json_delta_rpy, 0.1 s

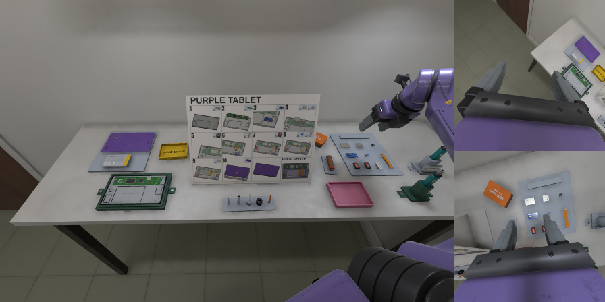R 389 -703 169, 38 -17 -91, -43 -90 -1, 56. L 453 410 356, 63 16 -76, 24 -97 0, 94. Base. Head -26 46. Camera 114 -35 601, 63 -30 -71, -43 -90 0

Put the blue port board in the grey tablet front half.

{"base": {"forward": 1.1, "left": 0.0, "turn_left": 0.0}}
